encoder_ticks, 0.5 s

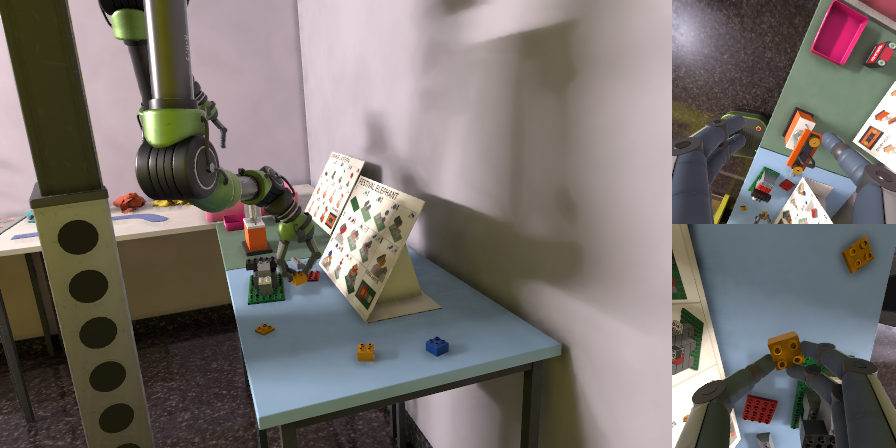R joints -46 -15 95 -36 -62 -111, 334 -33 82, -2 1 -100, -98 19 3, 16, tips 0 -17 143, 12 24 147, -12 9 143. L joints 66 13 113 35 -102 133, 324 613 363, 0 0 -100, 100 8 0, 84, tips 0 51 146, 12 -50 147, -12 -50 147. Torso joints 830. Base. Camera -111 -1032 492, 47 84 -26, 86 -50 -6
1523,1881,3133,1640,1341,785,16,0,-17,143,12,24,147,-12,9,143,2798,2200,3331,2449,892,3567,84,0,51,146,12,-50,147,-12,-50,147,830,0,0,2048

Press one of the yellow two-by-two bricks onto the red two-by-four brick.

1349,2053,3054,1632,1110,936,1,0,3,134,12,-6,134,-12,8,143,2798,2200,3331,2449,892,3567,84,0,51,145,12,-50,147,-12,-50,147,830,0,0,2048
